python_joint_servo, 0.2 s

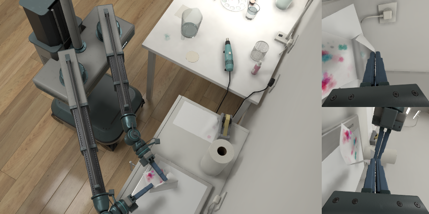R joints 44 186 186 81 -112 -3, 697 -487 919, 37 92 -15, 6 14 99, 2. L joints -48 142 146 -70 -28 -18, 735 -424 917, 92 -35 -16, 15 -6 99, 2. Torso joints 467. Camera 811 -786 2423, -16 40 -90, 87 49 6
right.servo_j([0.763, 0.186, 0.186, 1.411, -1.949, -0.059])
right.gripper.move(0.002)
left.servo_j([-0.830, 0.142, 0.146, -1.226, -0.487, -0.311])
left.gripper.move(0.002)
torso.move(0.467)

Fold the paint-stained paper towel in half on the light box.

right.servo_j([0.766, 0.187, 0.187, 1.410, -1.951, -0.059])
right.gripper.move(0.010)
left.servo_j([-0.829, 0.142, 0.147, -1.230, -0.493, -0.308])
left.gripper.move(0.000)
